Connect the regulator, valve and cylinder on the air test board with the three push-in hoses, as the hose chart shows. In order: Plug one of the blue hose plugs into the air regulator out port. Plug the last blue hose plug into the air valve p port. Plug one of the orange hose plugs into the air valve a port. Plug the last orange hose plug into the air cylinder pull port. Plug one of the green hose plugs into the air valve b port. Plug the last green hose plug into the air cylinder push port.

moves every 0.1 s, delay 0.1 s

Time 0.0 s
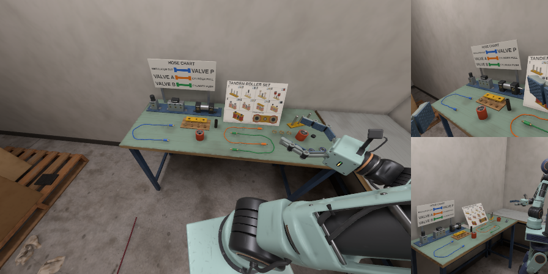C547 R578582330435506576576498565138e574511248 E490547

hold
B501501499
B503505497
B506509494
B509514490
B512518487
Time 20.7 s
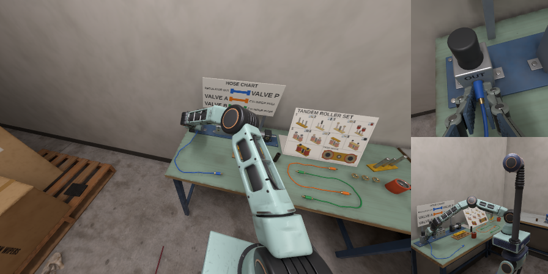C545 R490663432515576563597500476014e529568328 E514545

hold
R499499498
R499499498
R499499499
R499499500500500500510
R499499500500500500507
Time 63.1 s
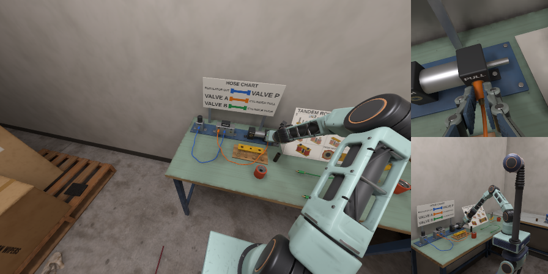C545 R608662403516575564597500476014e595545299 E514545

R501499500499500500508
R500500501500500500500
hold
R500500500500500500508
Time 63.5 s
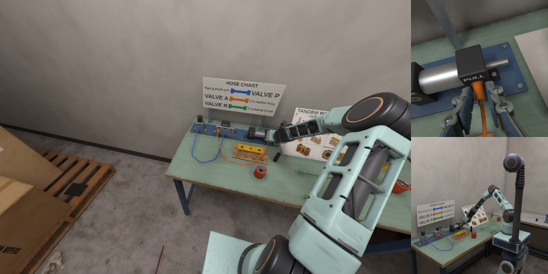C545 R608662404516576564597500476022e594544300 E514545

R499498499
R499495498
R499490496
R499484493
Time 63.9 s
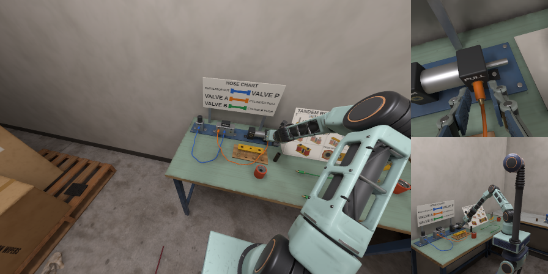C545 R608661403516576564597500476030e593543299 E514545

R499477489500499500500
R500472484500497500508
R505470477500493500500
R510473469500488501514
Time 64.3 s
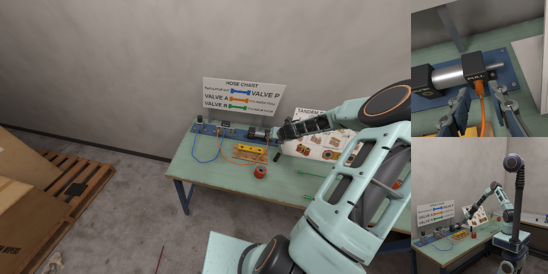C545 R608650397514575564598499479036e591535294 E514545

R515479461500482501500
R520484455501477501505e529495449
R524491452501474501500
R525497451501473501500e519504467
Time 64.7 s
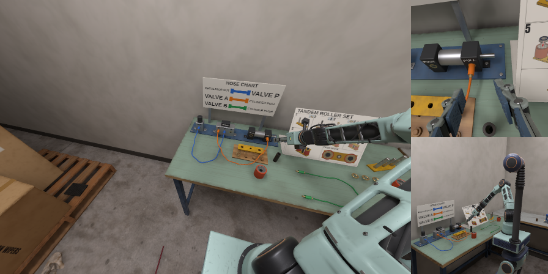C545 R614642382499575566600500502049e599529274 E514545

R525503449501474501500e515507478
R526506447501474501500e515510487
R528507447501473501500e515514495
R528508447500473501500e514518505
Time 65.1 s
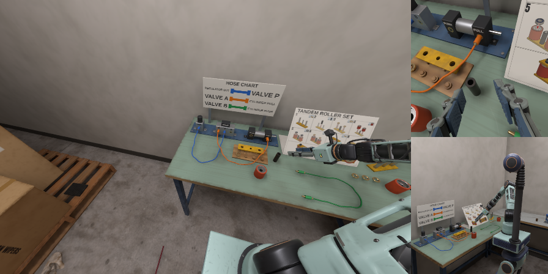C545 R626643357471574560590500544049e607531263 E514545

R526509449500474501500e513521512
R526510451500474501500e514525516
R526512453500475501500e516530516
R525515455500476500500e517534514
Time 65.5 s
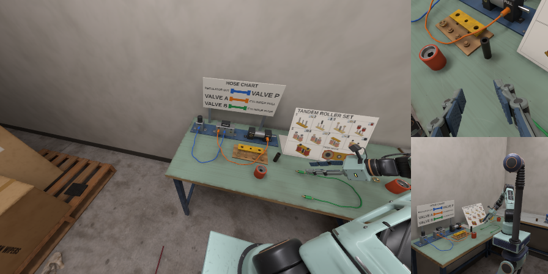C545 R638647336450574545567500574049e612540267 E514545

R524516456500477500500e517538514
R523515459500478501500e516540512
R520514465500480501500
R516512471500484500500
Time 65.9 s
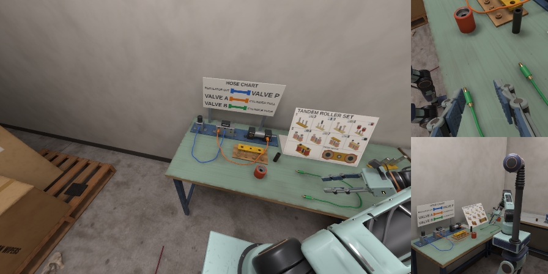C545 R648653317437573526539500592049e620555272 E514545

R511508479500489500500
R507505487500494500500
R504503494499497500500e501508504
Re499503505
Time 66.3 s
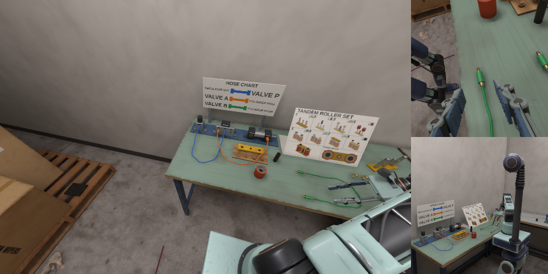C545 R652656309434573518525500597049e624565271 E514545

hold
hold
R497503501
R494506502500500500493
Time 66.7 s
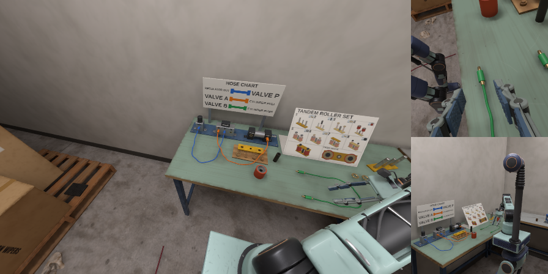C545 R652656309434573517525500597049e623566273 E514545

R489510504
R485515505501500500487
R481519506
R479522506500499500500
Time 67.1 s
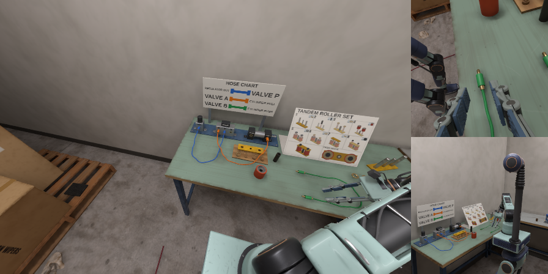C545 R647661311434573517525500597036e623565274 E514545

R481522505
R485521504500500499497
R490517502
R494512501
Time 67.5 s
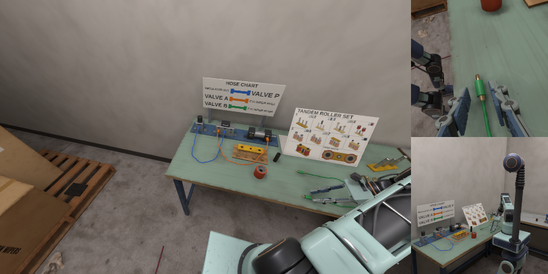C545 R639671313434573517524500597033e621564276 E514545

R497508501
R499505501
hold
hold
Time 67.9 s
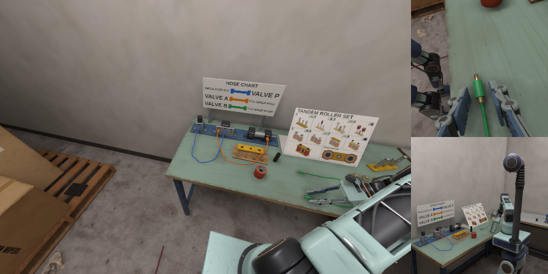C545 R638674313434573517524500597033e621566277 E514545

R500500499500500500467
hold
hold
hold
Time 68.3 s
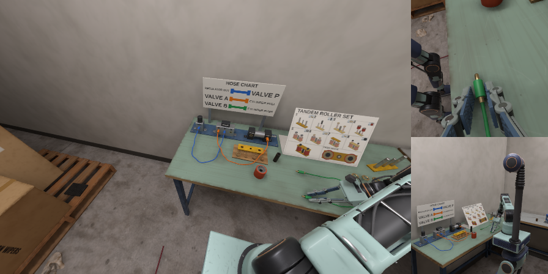C545 R638674313434573517524500597015e621566277 E514545

hold
hold
hold
hold
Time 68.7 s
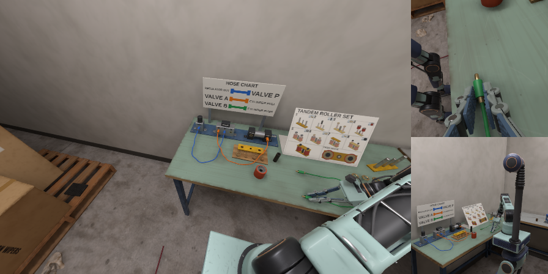C545 R638674313434573517524500597014e621566277 E514545

R500497500
R500492500
R500486501500501500500
R500480502500502500500
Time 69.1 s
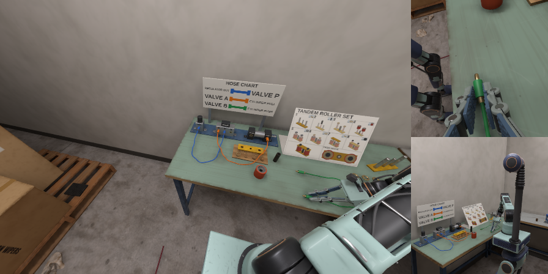C545 R638672313434573517524499597014e621564277 E514545

R501470503500503501500
R501462504500505501500
R501455506500508501500
R502450508500511501500
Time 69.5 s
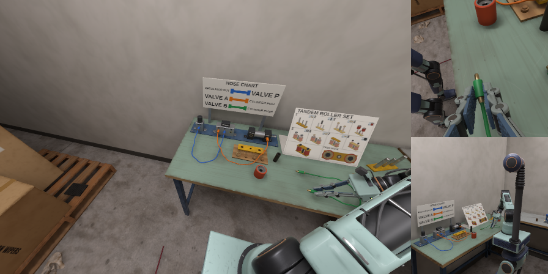C545 R638658315435573521531500595014e618556276 E514545

R503448510500513501500
R503446513501514502500
R502446515501514502500
R503446517501515501500
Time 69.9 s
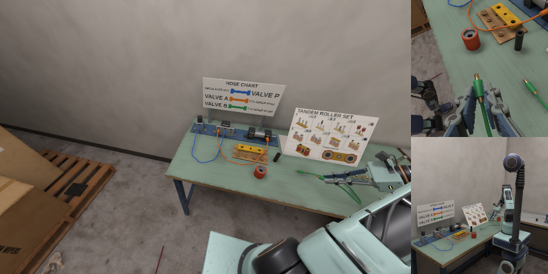C545 R639638319439572532546500589014e611541272 E514545

R503447519500515501500e480473489
R503447521500515501500
R503448523501515501500
R502449524502515501500
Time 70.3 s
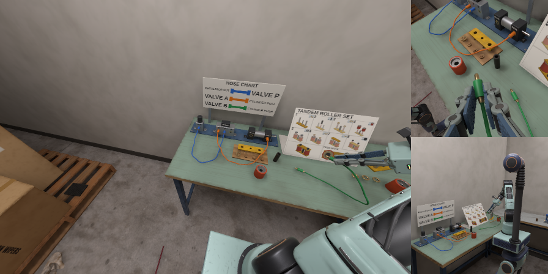C545 R641611328448571547567500574014e602528267 E514545

R502450524501515501500
R503449524501515501500
R502450523501515501500
R501449523501515501500
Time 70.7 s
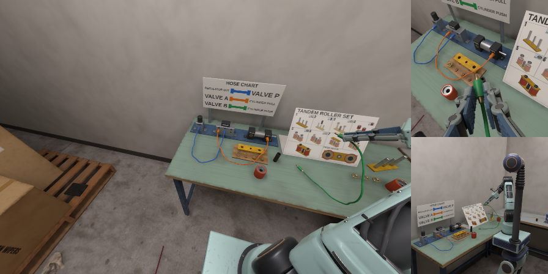C545 R642589339459570559582500557014e592520266 E514545

R498448522501515500500
R496448522501516500500
R493447521502516500500
R492449520502515500500
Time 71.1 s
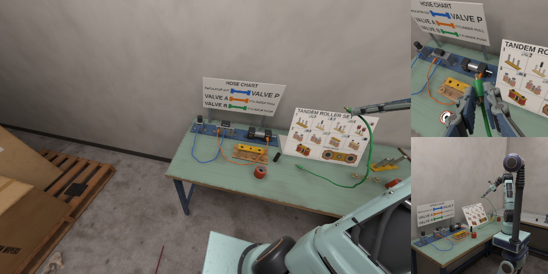C545 R641569347472569566592500539014e581513264 E514545

R491448519501515500500
R489448519501515500500
R488449517501515500500
R489449514501515500500
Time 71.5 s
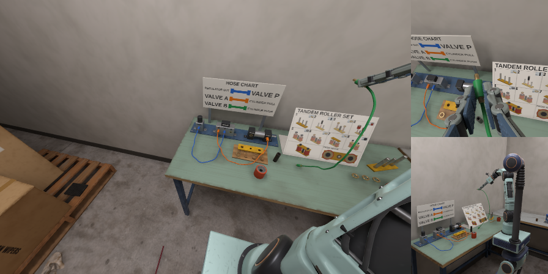C545 R636544357490568573599500514014e570507261 E514545

R490447511501515500500
R491448508501515500500
R491452505501514500500
R493456502502513500500
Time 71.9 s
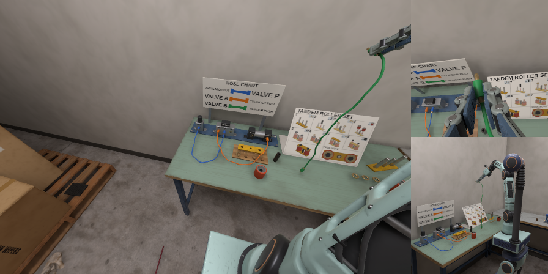C545 R632521361506567574600500492014e562505260 E514545

R495465499501510500500
R496472497501508500500
R498482498501505500500
R498487498500503500500
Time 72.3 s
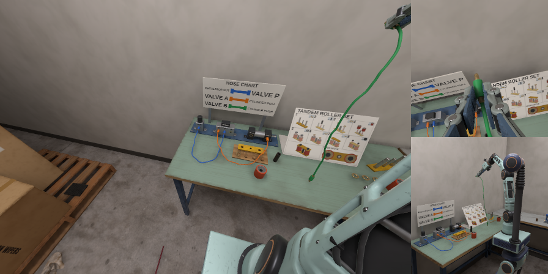C545 R630506360517566574597500477014e559504260 E514545

hold
R500499500
hold
hold
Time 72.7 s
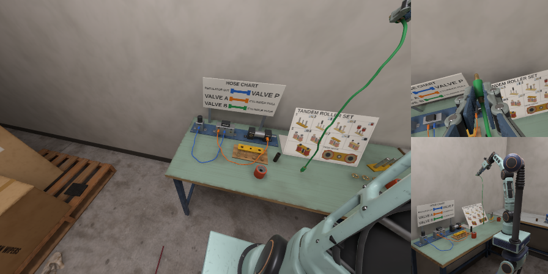C545 R629504360518566573597500476014e559504260 E514545

hold
hold
B500501500
B500503500
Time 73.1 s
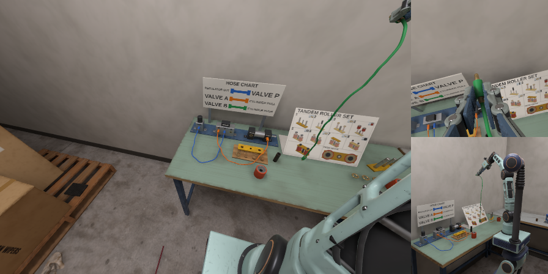C545 R629504360518566573597500476014e559504260 E514545

B499507500
B498511500
B498514500
B498517500
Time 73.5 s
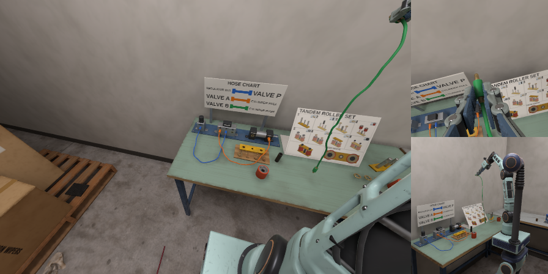C545 R629504360518566573597500476014e560504260 E514545

B498520500
B497524500
B497527500
B496529500
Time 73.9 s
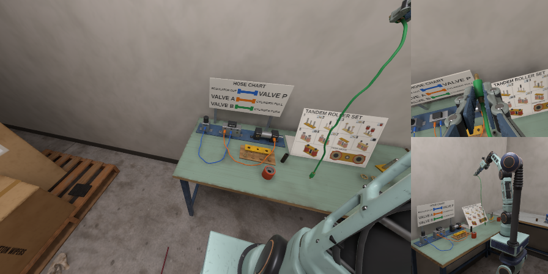C545 R629504360518566573597500476014e561505260 E514545

B496531500
B496533500
B496535501
B495536501
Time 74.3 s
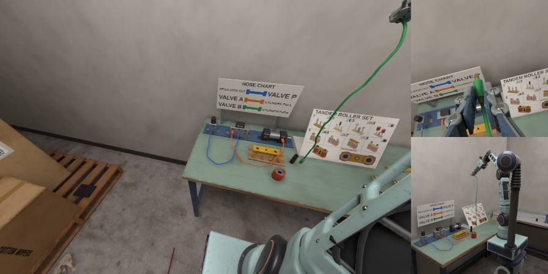C545 R629504360518566573597500476014e561504260 E514545

B495537500
B495538500
B495539500
B495539500
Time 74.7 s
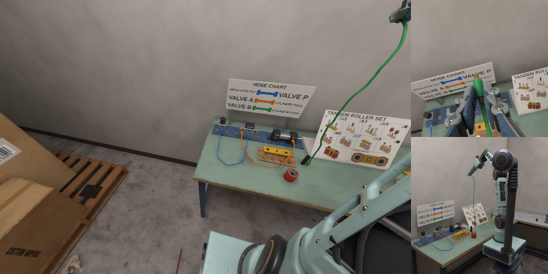C545 R629504360518566573597500476014e562504260 E514545

B496539500
B496538500
B495537500
R500500500 B495535500
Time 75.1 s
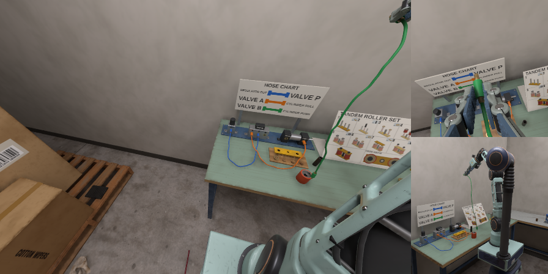C545 R629504360518566573597500476014e562504260 E514545

B496534500
B496532500
B496530501
B497528501
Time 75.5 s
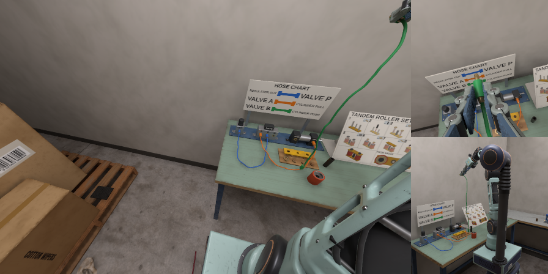C545 R630504360518566573597500476014e561504260 E514545

B497526500
B497522500
B497519500
B498515500
